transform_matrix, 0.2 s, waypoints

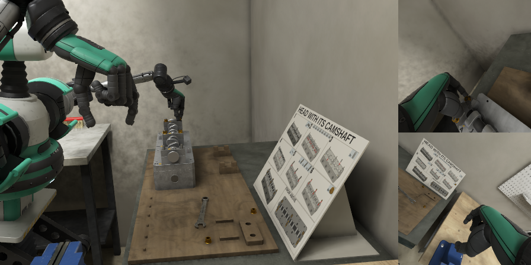R 348 -347 1215, 0 0 -100, 100 1 0, 30, tips 15 16 125, 15 78 126, 6 44 74, -10 40 66, -22 39 59. L 457 563 1010, 2 4 -100, -42 -91 -5, 1, tips 16 -35 124, 16 -58 125, 7 -44 72, -10 -40 64, -21 -40 58. Base. Camera 461 -945 1341, 5 97 -26, 100 -6 -5
right matrix: -0.008 1.000 0.000 0.348 1.000 0.008 -0.002 -0.347 -0.002 0.000 -1.000 1.215; gripper: 0.030; thumb: 0.015 0.016 0.125; index: 0.015 0.078 0.126; middle: 0.006 0.044 0.074; ring: -0.010 0.040 0.066; little: -0.022 0.039 0.059
left matrix: 0.909 -0.417 0.019 0.457 -0.418 -0.908 0.045 0.563 -0.001 -0.049 -0.999 1.010; gripper: 0.001; thumb: 0.016 -0.035 0.124; index: 0.016 -0.058 0.125; middle: 0.007 -0.044 0.072; ring: -0.010 -0.040 0.064; little: -0.021 -0.040 0.058
base: 0.000 0.000 0.000

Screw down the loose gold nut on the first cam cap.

right matrix: -0.008 1.000 0.000 0.348 1.000 0.008 -0.003 -0.347 -0.003 0.000 -1.000 1.215; little: -0.021 0.039 0.060
left matrix: 0.580 -0.813 0.040 0.457 -0.814 -0.580 0.026 0.563 0.002 -0.048 -0.999 1.010; thumb: 0.016 -0.046 0.120; index: 0.018 -0.046 0.121; middle: 0.007 -0.044 0.069; ring: -0.010 -0.040 0.061; little: -0.020 -0.040 0.056
base: 0.000 0.000 -0.001
